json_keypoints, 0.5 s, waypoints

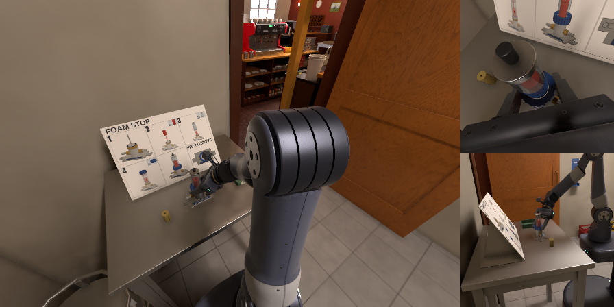R 467 52 63, 48 56 -67, 75 -66 -1, 55. Camera 17 116 580, 70 -33 -63, -43 -91 0
{"arm": {"points": [409.3, -15.4, 143.6, 439.0, 76.6, 63.3, 495.3, 27.7, 62.8]}}

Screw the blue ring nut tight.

{"arm": {"points": [380.8, 53.5, 144.3, 469.8, 83.9, 63.0, 468.3, 19.0, 63.0]}}
